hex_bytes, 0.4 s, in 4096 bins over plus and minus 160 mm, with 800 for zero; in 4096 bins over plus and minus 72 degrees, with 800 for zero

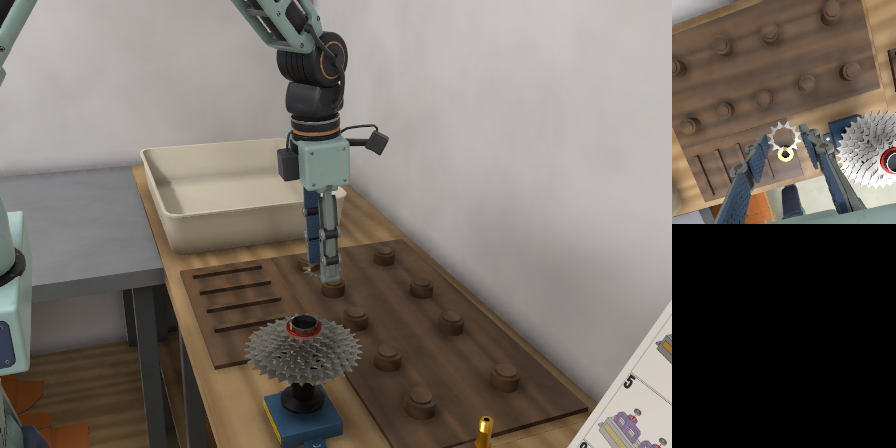R -5 420 827, 7 100 2, 33 0 -94, 51. Base. Camera 574, 1 41 91, 100 -3 0

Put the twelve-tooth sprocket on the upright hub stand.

622BD964D81183974BAB7800800800
